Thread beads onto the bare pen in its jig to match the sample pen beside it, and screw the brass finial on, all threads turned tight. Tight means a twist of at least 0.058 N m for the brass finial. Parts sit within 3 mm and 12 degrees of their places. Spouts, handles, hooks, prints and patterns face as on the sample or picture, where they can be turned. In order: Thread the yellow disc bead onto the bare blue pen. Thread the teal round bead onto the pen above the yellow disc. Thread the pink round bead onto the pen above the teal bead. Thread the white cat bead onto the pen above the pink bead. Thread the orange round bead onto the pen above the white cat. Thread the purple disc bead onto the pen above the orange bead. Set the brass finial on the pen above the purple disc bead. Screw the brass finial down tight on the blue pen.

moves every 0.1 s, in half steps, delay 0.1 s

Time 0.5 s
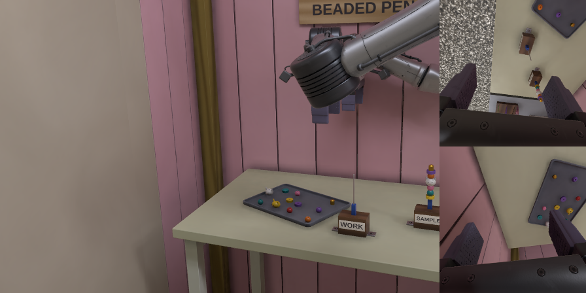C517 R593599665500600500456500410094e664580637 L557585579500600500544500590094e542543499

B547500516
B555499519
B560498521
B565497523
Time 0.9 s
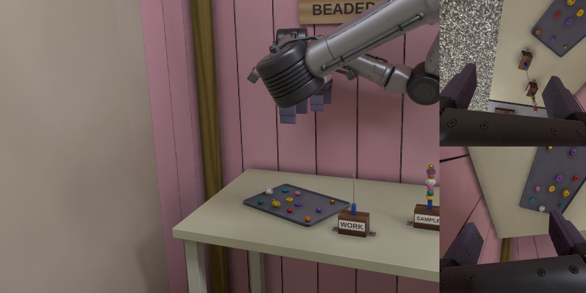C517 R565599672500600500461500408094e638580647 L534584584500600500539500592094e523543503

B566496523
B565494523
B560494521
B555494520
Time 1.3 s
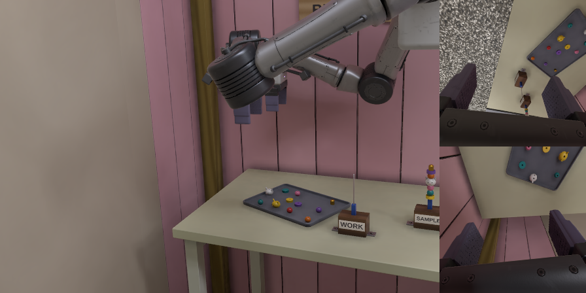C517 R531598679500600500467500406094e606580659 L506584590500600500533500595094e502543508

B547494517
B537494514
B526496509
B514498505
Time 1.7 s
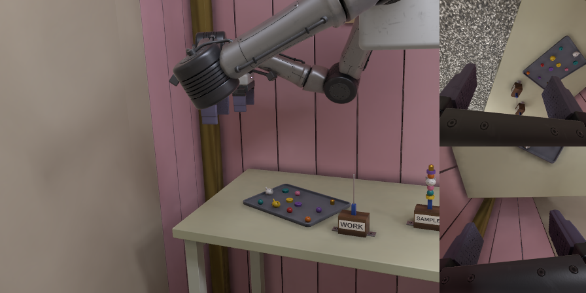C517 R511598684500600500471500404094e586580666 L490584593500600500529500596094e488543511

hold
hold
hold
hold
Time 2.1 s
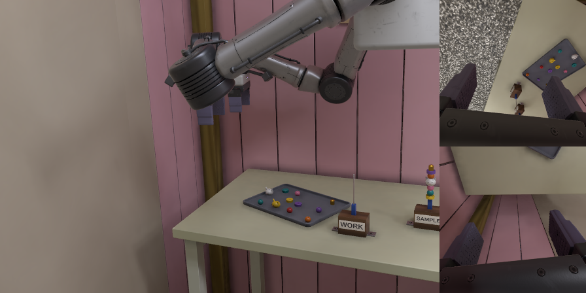C517 R510599683500600500471500404094e585580667 L489584592500600500528500596094e488543511

hold
hold
hold
R500496500 L500496500
R500484500e500486500 L500484500e500486500
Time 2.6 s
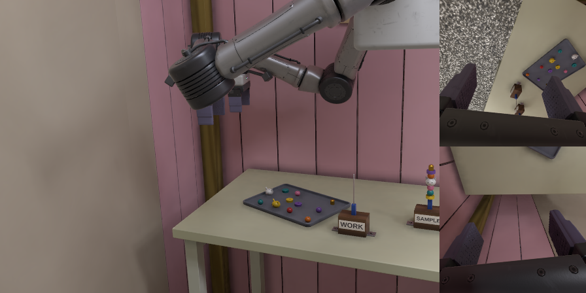C517 R510598683500600500472500404094e585580667 L489584592500600500528500596094e488543511

R500468500e500468500 L500468500e500468500
R499454501e500456500 L499454501e500456500
R500448500e499454501 L500448500e499452501
R500452500e499456501 L500452500e499454501
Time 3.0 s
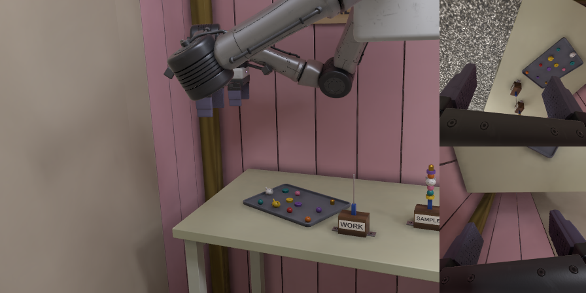C517 R510592683500600500471500404094e585574667 L489578592500600500528500596094e488537511

R500456500e500458500 L500456500e500458500
R500460500e500458500 L500460500e500460500
R500464500e501460499 L500464500e501460499
R500478500e503466497 L500478500e503468500
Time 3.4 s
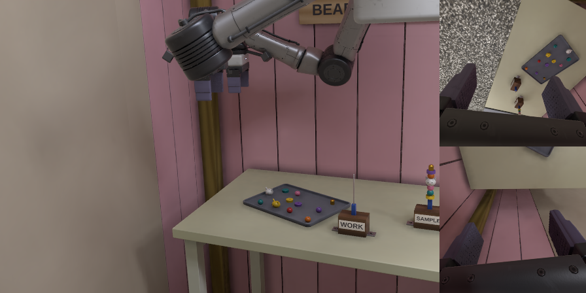C517 R510581683500600500471500404094e585563667 L489567592500600500528500596094e487526511

hold
hold
hold
hold
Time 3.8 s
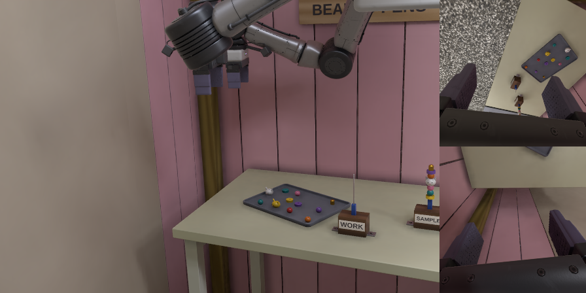C517 R510580683500600500472500404094e585560667 L489566592500600500528500596094e488524511

hold
R507510490499508496460e507500504
R516522479497516491460e513500505
R529540464493526484460e520506498
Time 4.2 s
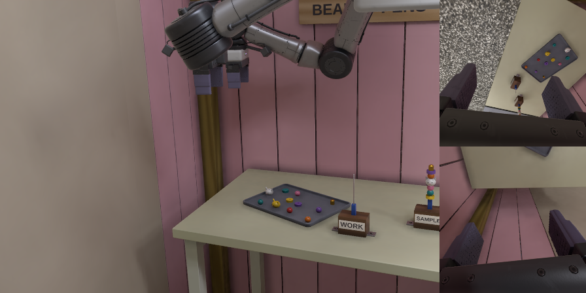C517 R511581682502600499468500405094e587561667 L489565593500600500528500596094e488524511

R535552453491534481500e524508494
R541558447488538478500e526510489
R541558447486538480460e525514482
R540560446484538480460e525516477
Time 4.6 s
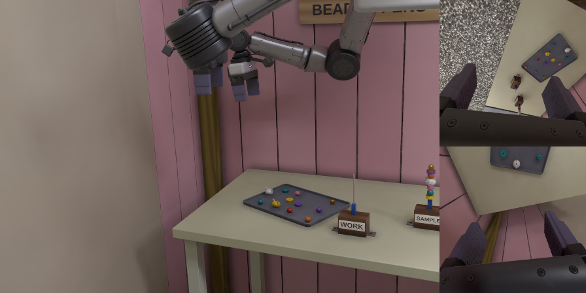C517 R519592672515598490445500416073e592563665 L489565592500600500528500596094e488524511

R538560447484538480463e527512482
R538558450484538483500e530508491
R538558450482538484500e534506495
R540558449481540485500e537504495
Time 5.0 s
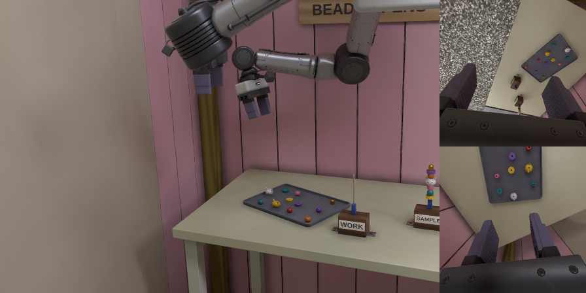C517 R526603663522594476426500432042e596565662 L489565592500600500528500596094e488524511

R538558450479540487500e538502497
R537558452478538488500e540502498
R537558452478538491500e541508486 L500500500
R538556450476540492500
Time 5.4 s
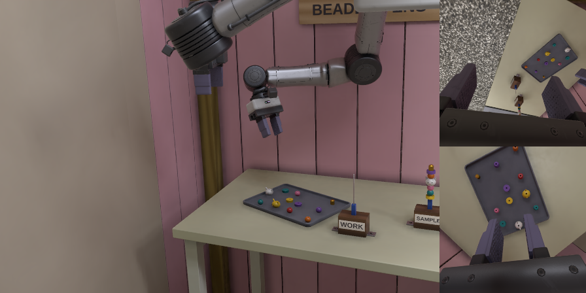C517 R534616652522587455410500456032e604565662 L489565592500600500528500596094e488524511

R537554452478538494500
R529542461482530495500
R521528475489520497500
R510514488494510500500
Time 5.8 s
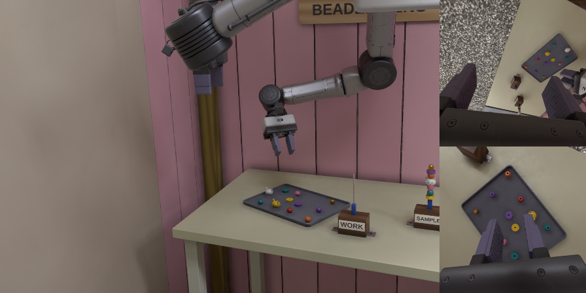C517 R542627642512577437402500482032e613568654 L489565592500600500528500596094e488524511

hold
hold
hold
hold
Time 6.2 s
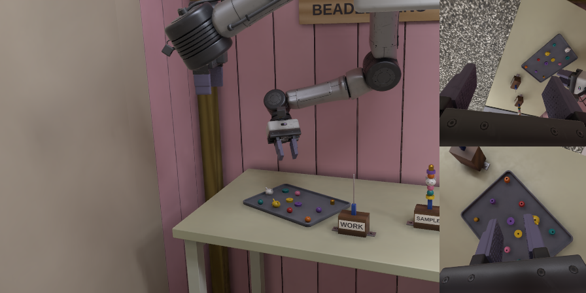C517 R543629640509575435401500486032e614569652 L489565592500600500528500596094e488524511

R500514500500504500500
R500532503500508500500
R500558503500516500500
R501576504500522500500
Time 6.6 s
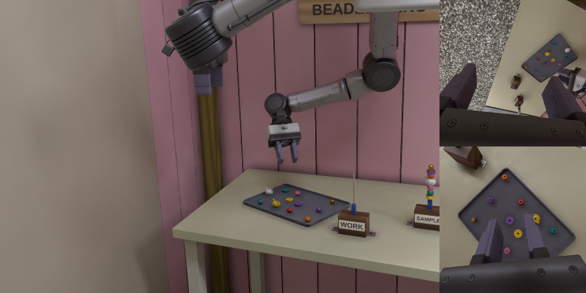C517 R543635641505575434400500492032e613570650 L489565592500600500528500596094e488524511

R503586503500524500500
R501584504500524500500
R498566504503520500500
R500544503503514500500
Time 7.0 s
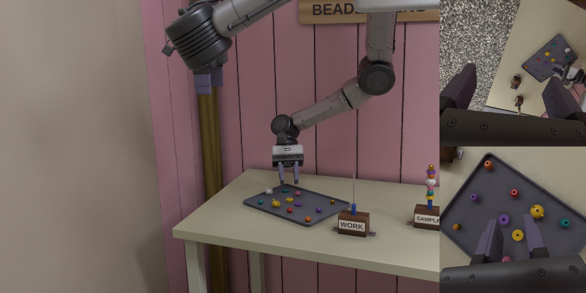C517 R543652641494575434400500509032e608571646 L489565592500600500528500596094e488524511

R501520501
R500506503500502500500
hold
hold
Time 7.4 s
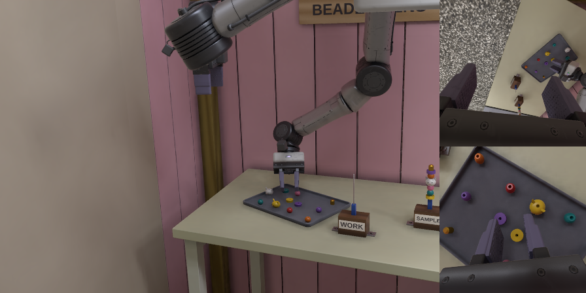C517 R543655642492575435401500512032e607571645 L489565592500600500528500596094e488524511

R500518500
R500534500
R499536499
R500530500
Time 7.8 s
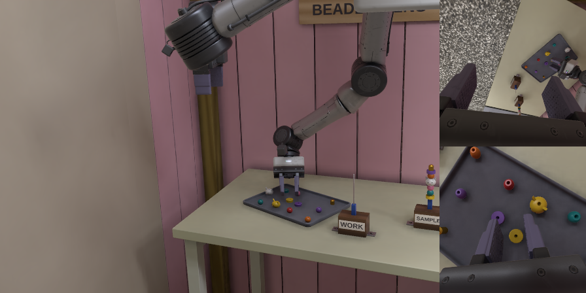C517 R543660642492575435401500512032e603571645 L489565592500600500528500596094e488524511

R501518501
hold
R500500500
hold
hold
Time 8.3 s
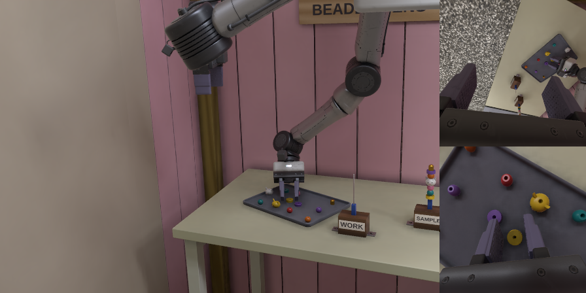C517 R543663642492575435401500512032e599571645 L489565592500600500528500596094e488524511

hold
R500500500500500500487
hold
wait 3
R500500500500500500496
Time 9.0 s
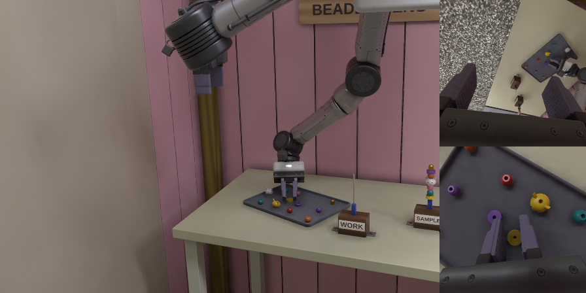C517 R543663642492575435401500512021e599571645 L489565592500600500528500596094e488524511

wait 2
R500488500
R500468500
R509448492500502500500
R519432477500506500500
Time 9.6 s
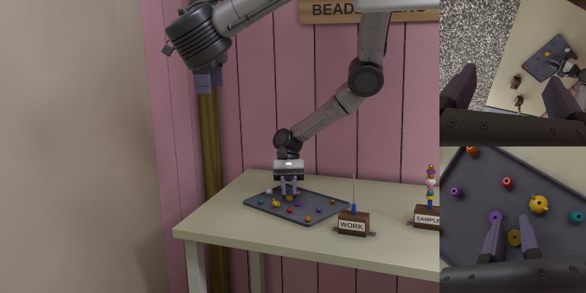C517 R543658642492576435401500512021e606572645 L489565592500600500528500596094e488524511

R534428454500510500500
R546432435499516501500
R553436422497520500500
R555438418497520500500
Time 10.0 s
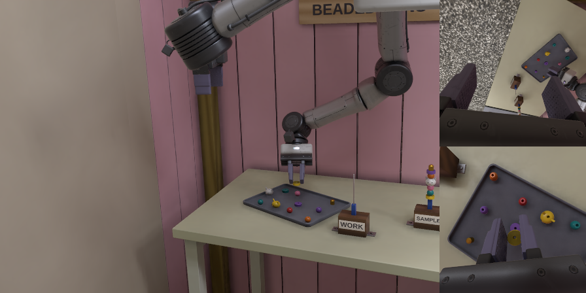C517 R551643632486576437402500521021e629570636 L489565592500600500528500596094e488524511

R555438421499520501500
R555438421499520501500
R556440420499520499500
R555440421499520499500
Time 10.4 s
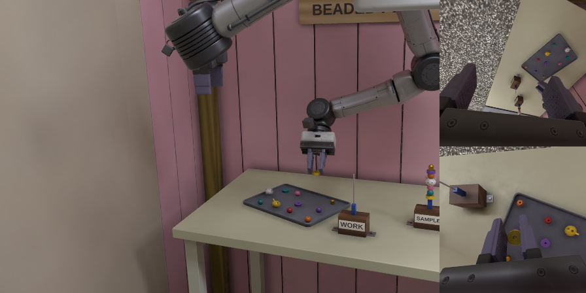C517 R561632617478576439406500533021e644566625 L489565592500600500528500596094e488524511

R558446418500520500500
R559458414499520501500
R555474421499518501500
R543490440500514500500
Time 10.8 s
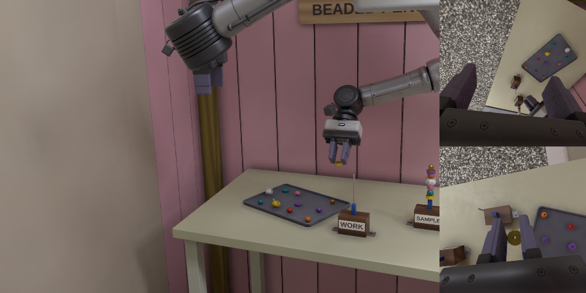C517 R575620598468575443412500548021e663551603 L489565592500600500528500596094e488524511

R527498464
R509500483500502500500
hold
R500502500
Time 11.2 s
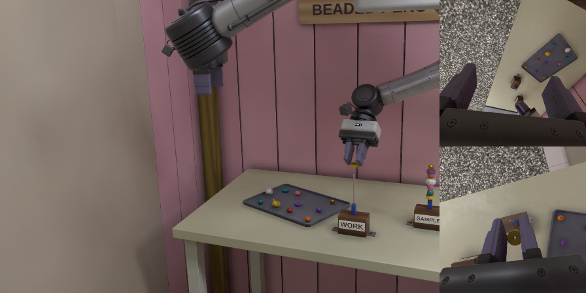C517 R579619591465576444415500553021e666548598 L489565592500600500528500596094e488524511

hold
R499502496
R495504483
R491506473
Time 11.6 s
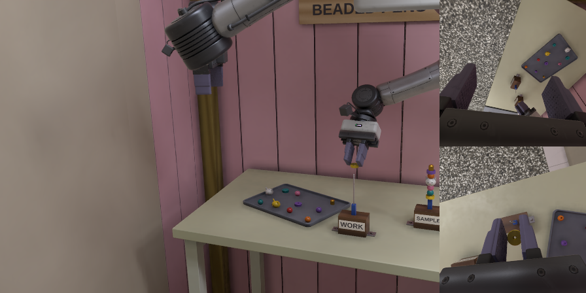C517 R579620590466576444415500552021e666548597 L489565592500600500528500596094e488524511

R490506469
R492504477
R498504489
R500506497
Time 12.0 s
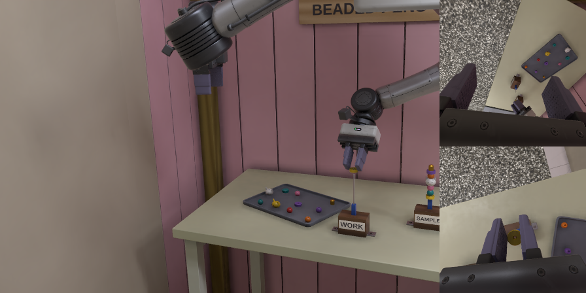C517 R577621585466576444415500553021e664548594 L489565592500600500528500596094e488524511

R500506500
R500510500
R501518501
R501536501
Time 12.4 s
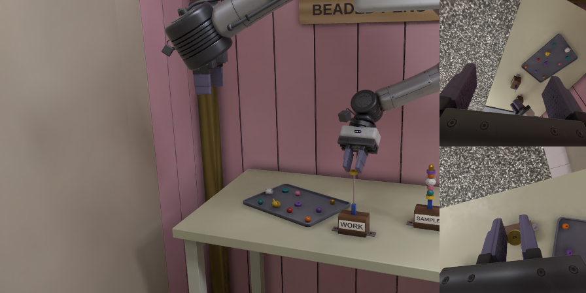C517 R577623585466576444415500552021e663549595 L489565592500600500528500596094e488524511

R500558500
R499572501
R500574500
R501562501
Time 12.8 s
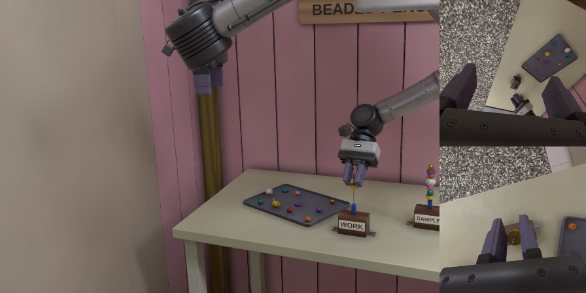C517 R577635585465575444415500552021e658554598 L489565592500600500528500596094e488524511

R500542500
R501524501
hold
hold
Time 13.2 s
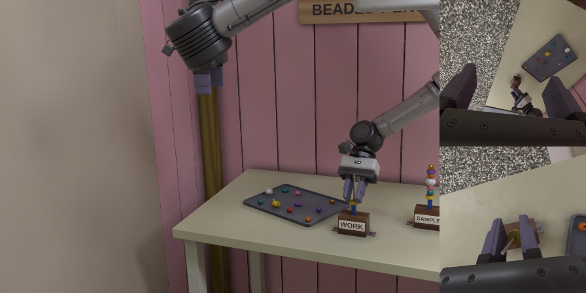C517 R577643585465575444415500552021e655556599 L489565592500600500528500596094e488524511

hold
R500502500500500500510
R500502500500500500509
hold
hold
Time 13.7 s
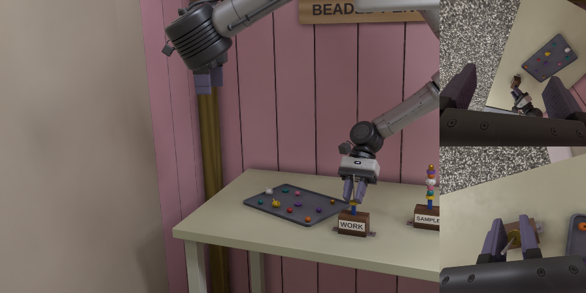C517 R577643585465575444415500552022e655556599 L489565592500600500528500596094e488524511

hold
hold
R501498501
R509492516
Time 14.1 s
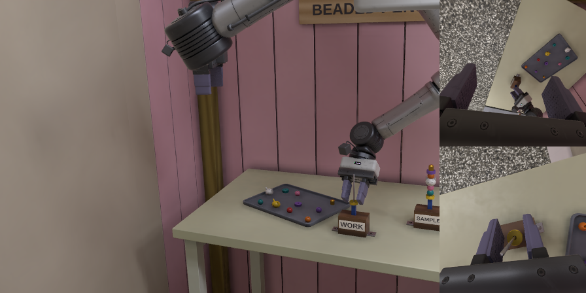C517 R577644585465575444415500552030e655556599 L489565592500600500528500596094e488524511

R519488535
R515486560
R499488575500502500500
R460498577
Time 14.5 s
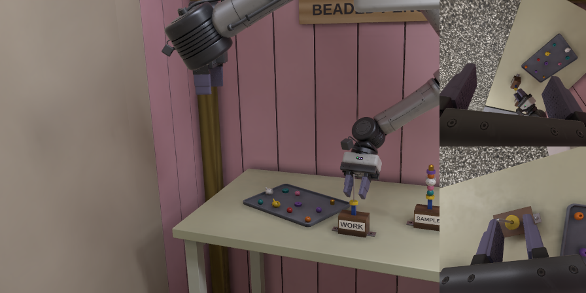C517 R580641594465576444415500553030e658556606 L489565592500600500528500596094e488524511

R426510567500504500500
R406516561500504500500
R406516561
R409514564500502500500
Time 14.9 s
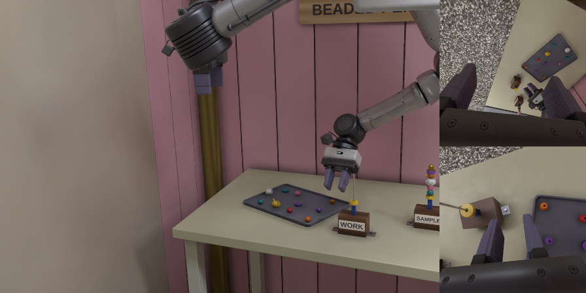C517 R565643608464575445416500555030e645565615 L489565592500600500528500596094e488524511

R409514564500504500500
R409514561500504500500
R409516561500504500500
R409516564501504499500
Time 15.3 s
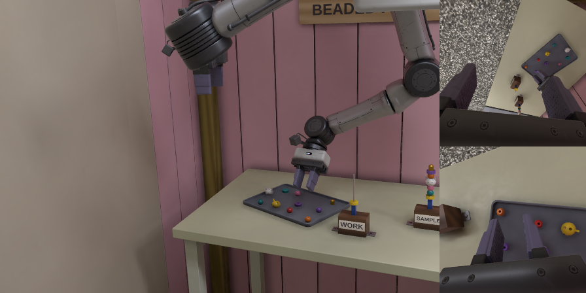C517 R545646622463575446418500557030e627572624 L489565592500600500528500596094e488524511

R410516562501504499500
R410520562501504501500
R418526561501504501500
R439528549
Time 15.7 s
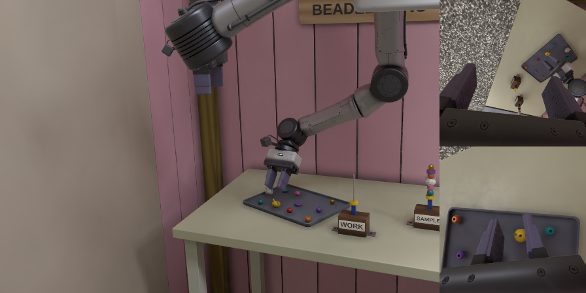C517 R526651635461575447419500559030e606574633 L489565592500600500528500596094e488524511

R461526531500502500500
R484518515
hold
hold
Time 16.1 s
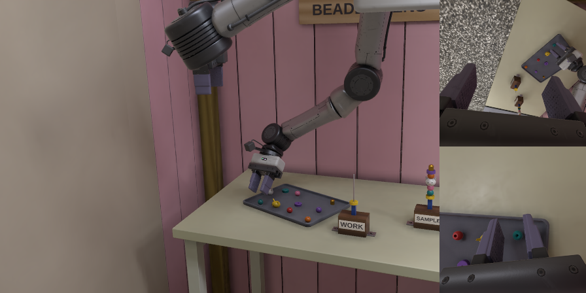C517 R519655641461575447420500560030e597573636 L489565592500600500528500596094e488524511

R501500499
hold
hold
R500518500
R500534500
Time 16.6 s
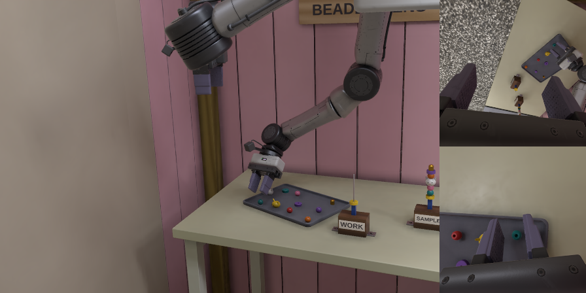C517 R519655641461575447420500560030e596573637 L489565592500600500528500596094e488524511

R497536500
R500530500
hold
R500506500
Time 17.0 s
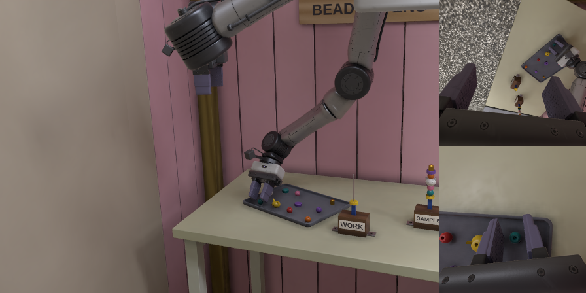C517 R518662641460575447420500560030e591572637 L489565592500600500528500596094e488524511

hold
hold
R501500501500500500484
hold
